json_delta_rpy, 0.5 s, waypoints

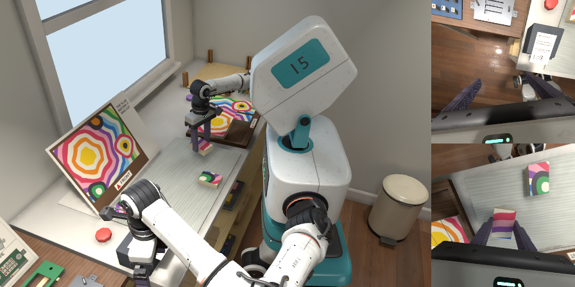R 379 -322 934, 0 1 -100, 62 78 1, 55. L 419 340 1052, 0 0 -100, 0 -100 0, 128. Base. Camera 244 796 1805, 5 -79 -61, -100 -7 1

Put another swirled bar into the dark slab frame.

{"right": {"position": {"x": -47.8, "y": -67.3, "z": -0.2}, "rotation": {"roll": -0.1, "pitch": 0.3, "yaw": -48.6}, "grip": 0.35}, "left": {"position": {"x": 0.1, "y": 0.0, "z": -0.3}}}
